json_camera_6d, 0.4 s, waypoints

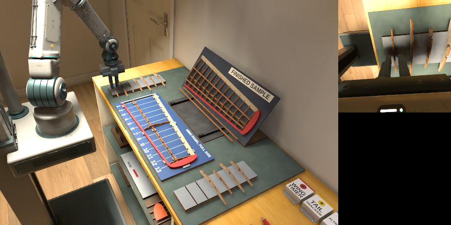R -276 -137 1364, -1 79 62, 88 -28 38, 15. Base. Camera 801, 2 -79 -62
{"arm": {"position": [-0.276, -0.137, 1.364], "rotation": [-0.467, -0.548, 0.693, 0.884, -0.279, 0.375], "gripper": 0.015}, "base": [0.000, 0.000, 0.000]}

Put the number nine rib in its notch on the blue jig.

{"arm": {"position": [-0.274, -0.122, 1.370], "rotation": [-0.468, -0.546, 0.695, 0.884, -0.283, 0.372], "gripper": 0.015}, "base": [0.000, 0.000, 0.001]}
